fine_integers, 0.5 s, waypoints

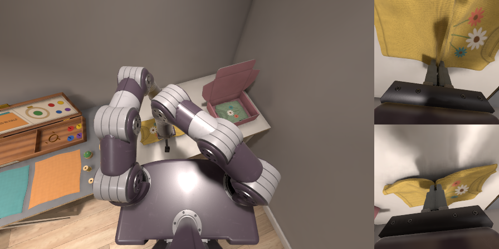R 371 122 841, 36 10 -93, -28 96 -1, 4. L 507 160 837, 7 1 -100, -28 96 -1, 8. Base. Head 0 62. Camera 8 2 1646, 47 0 -88, 0 -100 0
37068,12190,84107,-3997,27372,668,395,50705,16012,83715,-4293,30421,-16,787,0,0,0,-16,10807

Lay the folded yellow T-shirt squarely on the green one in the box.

36233,11581,103937,-4211,26303,843,0,49833,15660,103691,-4499,29706,170,549,2,6,-3,-15,10805
